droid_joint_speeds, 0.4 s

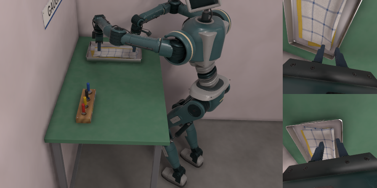R joints 97 -1 -98 81 -92 86 37, 457 74 96, 16 -8 -98, -69 70 -17, 37. L joints 97 31 -103 62 99 -73 -106, 627 225 96, 16 -9 -98, -69 71 -17, 31. Torso joints 348. Base. Camera -643 1420 1037, 48 -64 -60, -78 -63 5

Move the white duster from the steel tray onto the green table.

[-0.21, -0.02, 0.08, -0.43, 0.21, -0.05, -0.40, 0.71, -0.15, -0.43, -0.02, -0.76, 0.09, -0.36, -0.33, 0.77, 0.000, 0.000, 0.000, 0.000]
